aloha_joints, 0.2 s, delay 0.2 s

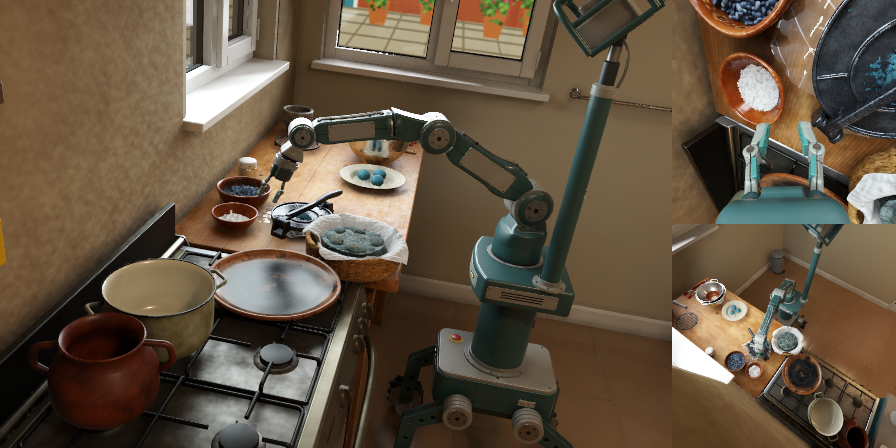R joints -16 53 47 0 57 90, 743 202 105, 37 10 -92, -89 -25 -39, 32. Base. Camera 352 1783 802, 11 -90 -43, -98 -17 10
[-0.273, 0.925, 0.823, -0.005, 0.993, 1.577, 0.46, 0.000, 0.000, 0.000]

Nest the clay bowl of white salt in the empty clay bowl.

[-0.258, 0.996, 0.762, 0.001, 0.984, 1.560, 0.46, 0.000, 0.000, 0.000]
